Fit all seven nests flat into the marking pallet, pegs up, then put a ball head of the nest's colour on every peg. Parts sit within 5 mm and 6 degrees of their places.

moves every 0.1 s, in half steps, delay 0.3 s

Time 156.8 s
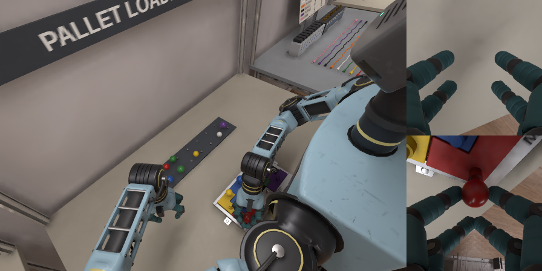C549 R517678312490591459597500476022t519482631i519520631m481505630r481494630e570634394 L454657314500600500598500520040t518528631i519472631m481472631r481528631e452588239

hold
hold
hold
R501502501t500506498i500491497m500493497r500507497
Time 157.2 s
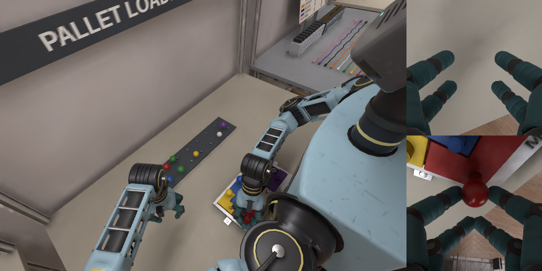C549 R517680312490591459597500476022t519482631i519520631m481505630r481494630e571634394 L454657314500600500598500520040t518528631i519472631m481472631r481528631e452588239

Rt500501500i500499500m500499500r500501500
Rt500498500i500502500m500502500r500498500
Rt500496500i500504500m500504500r500496500
Rt500490500i500509500m500514500r500486500
Rt500490500i500510500m500517500r500483500
Rt500496500i500504500
Rt500501500i500498500m500509500
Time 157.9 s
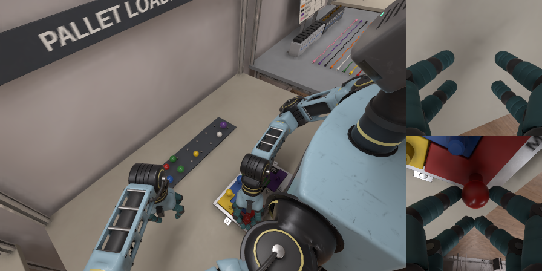C549 R517680312490591459597500476028t519479631i519523631m481508631r481491631e571634394 L454657314500600500598500520040t518528631i519472631m481472631r481528631e452588239

R504488499r500496500
R503468500
R497446511t500502500i500497499m500498500r500502500
R486432531500502500500t500505499i500492498m500492498r500508498
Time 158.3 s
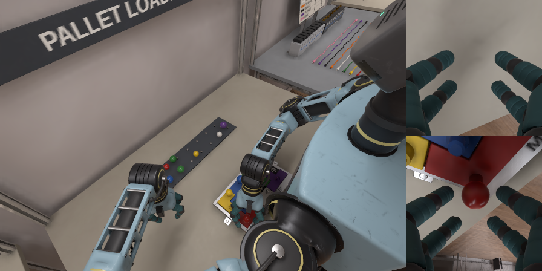C549 R517680312490591459597500476040t519473631i519529631m481523631r481477631e571634394 L454657314500600500598500520040t518528631i519472631m481472631r481528631e452588239

R467438561500506500500t500501500i500498500m500500501r500500501
R446462593500510500500m500502500r500498500
R430486620500512500500m500504501r500496501
R420502635500512500500
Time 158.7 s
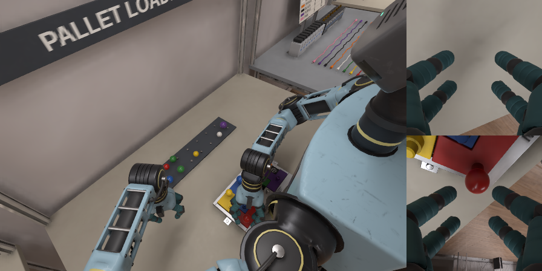C549 R515672315489591459597500475030t519477631i519523630m481521630r481479630e569631397 L454657314500600500598500520040t518528631i519472631m481472631r481528631e452588239

R419508640500512500500
R417510641500514500500
R417512641501514501500
R419514642501514501500
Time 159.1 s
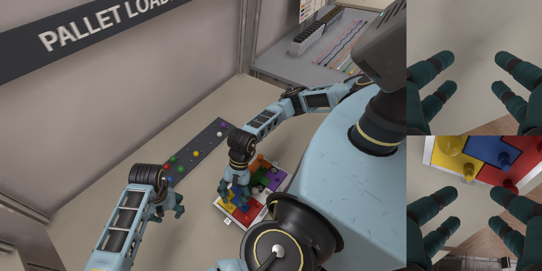C549 R504669334487591460595500469032t519476631i519524631m481524631r481476631e572626403 L454657314500600500598500520040t518528631i519472631m481472631r481528631e452588239

R419516642501514501500
R420518641501514501500
R420518638501516501500
R422520634503514503500
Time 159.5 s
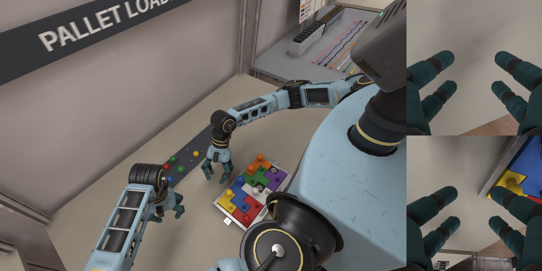C549 R490671358485591460593499462032t519476631i519524631m481524631r481476631e570622406 L454657314500600500598500520040t518528631i519472631m481472631r481528631e452588239

R432518618503514503500
R447514595
R464508563501508501500
R483504534
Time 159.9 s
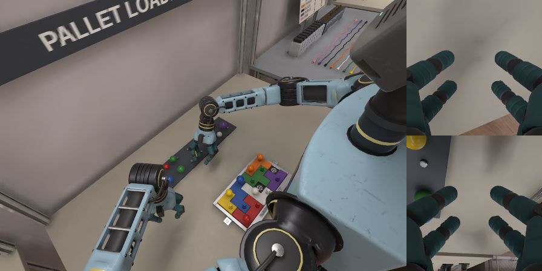C549 R477675381482590461590499455032t519476631i519524631m481524631r481476631e563618404 L454657314500600500598500520040t518528631i519472631m481472631r481528631e452588239

R494502514
hold
R503500500503500500500
hold
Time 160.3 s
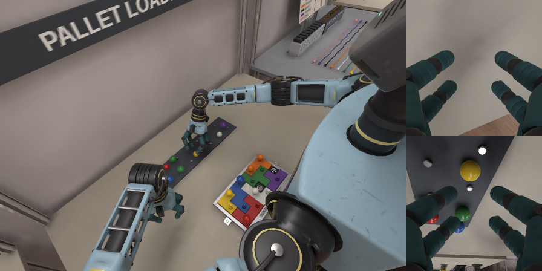C549 R471676391480590462588499452032t519476631i519524631m481524631r481476631e558616402 L454657314500600500598500520040t518528631i519472631m481472631r481528631e452588239

R503500500
R501512496
R499526493
R497540489
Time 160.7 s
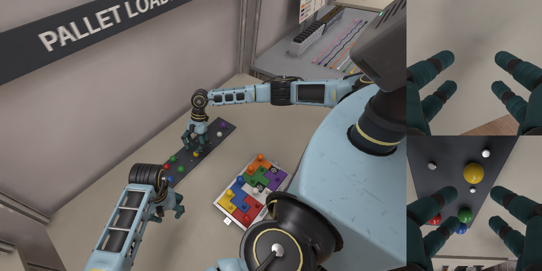C549 R471676391480591463588500452032t519476631i519524631m481524631r481476631e558616402 L454657314500600500598500520040t518528631i519472631m481472631r481528631e452588239

R496546487
R497542489
R500534492
R501522496
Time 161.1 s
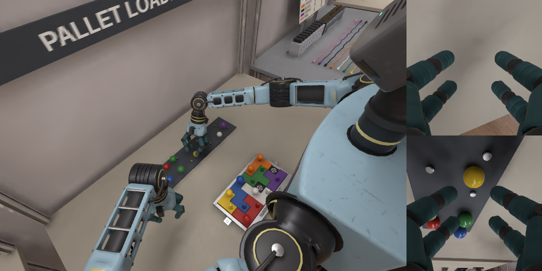C549 R470681390480591463588500452032t519476631i519524631m481524631r481476631e556618399 L454657314500600500598500520040t518528631i519472631m481472631r481528631e452588239

hold
hold
Rt500505500i500495500m500495500r500505500
hold
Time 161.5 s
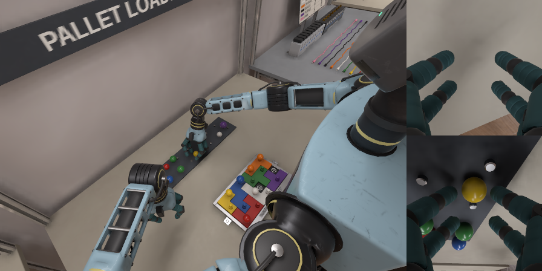C549 R469686389480591463588499452032t519476631i519524631m481524631r481476631e554619397 L454657314500600500598500520040t518528631i519472631m481472631r481528631e452588239

Rt500505500i500495500m500495500r500505500
Rt500505500i500494500m500495500r500505500
Rt500503500i500499500m500495500r500505500
Rt499500500m500495500r500505500
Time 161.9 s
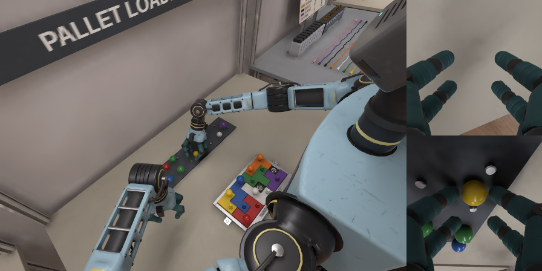C549 R469687389480591463588500452024t519480631i519520631m481521631r481479631e554619397 L454657314500600500598500520040t518528631i519472631m481472631r481528631e452588239

Rm500495500r500505500
Rm500495500r500505500
Rm500495500r500505500
Rt501500500m500495500r500505500
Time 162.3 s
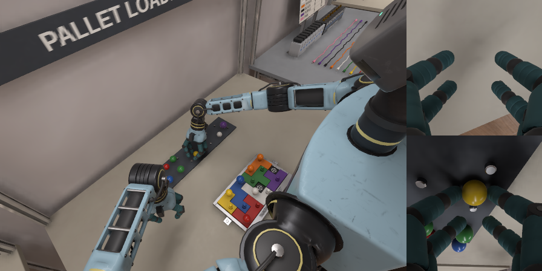C549 R469687389480591463588500452023t518481631i519520632m481516631r481485631e554619397 L454657314500600500598500520040t518528631i519472631m481472631r481528631e452588239

Rm500495500r500505500
Rm500495500r500505500
Rm500495500r500505500
Rt500504499i500495499m500497499r500503499
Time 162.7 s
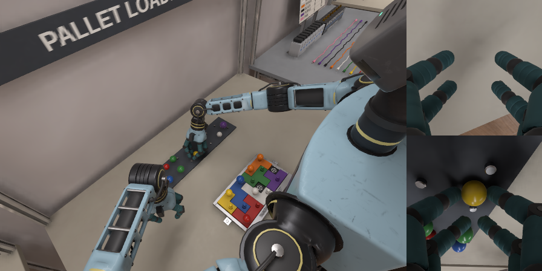C549 R469687389480591463588500452024t518480631i519520632m481510631r481490631e554619397 L454657314500600500598500520040t518528631i519472631m481472631r481528631e452588239

Rt500506498i500491497m500495497r500505497
hold
Rt500506498i500491497m500494497r500506497
hold
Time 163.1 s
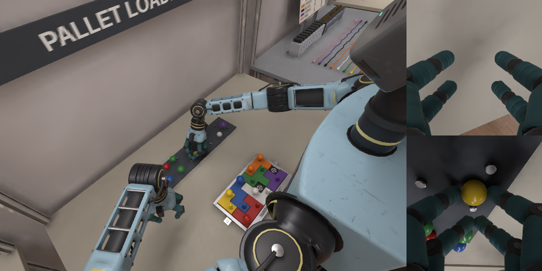C549 R469687389480591463588500452022t519481631i519519632m481507631r481493631e554619397 L454657314500600500598500520040t518528631i519472631m481472631r481528631e452588239

Ri500491497m500494497
Ri500490497r500506497
Rm500493497r500507497
Rt500506498
R503488500
R503466500i500489497m500493497
R507440493m500492497r500508497
R517416477t500507498i500488496
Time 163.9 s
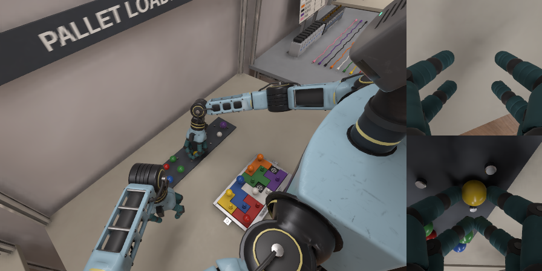C549 R469687389480591463588500452020t519482631i519519631m481506630r481494630e555619397 L454657314500600500598500520040t518528631i519472631m481472631r481528631e452588239

R531412449t500508498i500487496m500491496r500509496
R553434411t500509498i500485495m500489495r500511495
R571462376t500510497i500484494m500488494r500512494
R584484355i500483494m500487494r500513494e554534509
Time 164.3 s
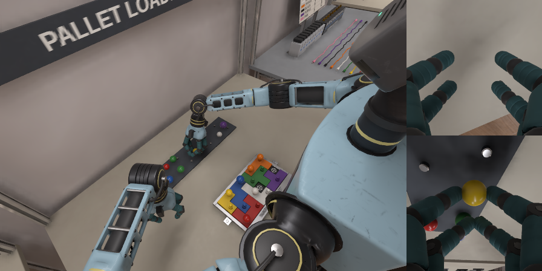C549 R470679388480591463588500452020t519482631i519518631m481506630r481494630e557617401 L454657314500600500598500520040t518528631i519472631m481472631r481528631e452588239

R590492346
R590494346
R590494343
R588496345
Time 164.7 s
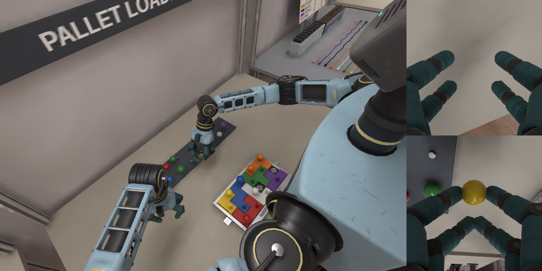C549 R481670368479591464587501451020t519482631i519518631m481506630r481494630e568621405 L454657314500600500598500520040t518528631i519472631m481472631r481528631e452588239

R587498349
R578504363
R564514391
R541532431
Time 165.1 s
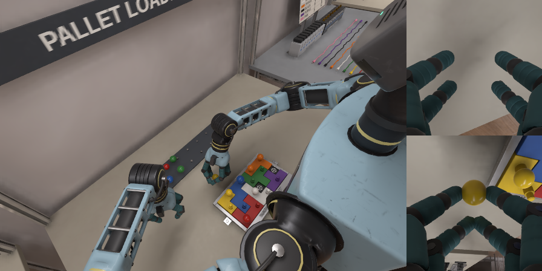C549 R494670342479591464587501451019t519482631i519518631m481506630r481494630e570626402 L454657314500600500598500520040t518528631i519472631m481472631r481528631e452588239

R523540463
R510532487
hold
hold
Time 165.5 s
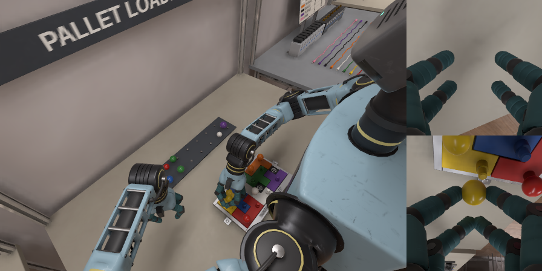C549 R503673326480591463588500452019t519482631i519518631m481506630r481494630e570631398 L454657314500600500598500520040t518528631i519472631m481472631r481528631e452588239

hold
hold
hold
R503500503
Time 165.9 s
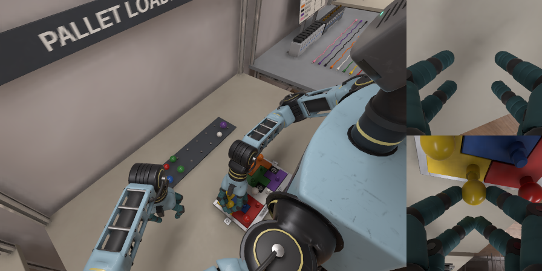C549 R504676325480591463588500452019t519482631i519518631m481506630r481494630e570632397 L454657314500600500598500520040t518528631i519472631m481472631r481528631e452588239

hold
R503506503
R503510503
R503512500
R503512500
R503514500
